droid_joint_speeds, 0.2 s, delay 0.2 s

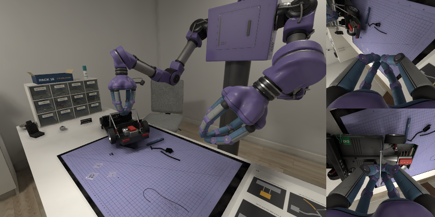R joints 30 14 84 72 -134 24, 662 -330 148, 14 14 -98, 88 44 18, 0, tips 0 -9 180, 7 -1 179, -2 8 179, -10 1 180. L joints 27 4 83 82 -115 20, 681 119 171, 21 -64 -74, -83 28 -47, 8, tips 0 14 179, 13 0 179, 0 -14 178, -13 0 179. Camera 1080 288 390, -72 -62 -31, -65 76 -3

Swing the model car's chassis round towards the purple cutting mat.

[0.00, 0.00, 0.00, 0.00, 0.00, 0.00, 1.00, 0.000, 0.000, 0.000, 0.000, 0.000, 0.000, 0.000, 0.000, 0.000, 0.000, 0.000, 0.000, 0.00, 0.00, 0.00, 0.00, 0.00, 0.00, 0.96, 0.000, 0.000, 0.000, 0.000, 0.000, 0.000, 0.000, 0.000, 0.000, 0.000, 0.000, 0.000]
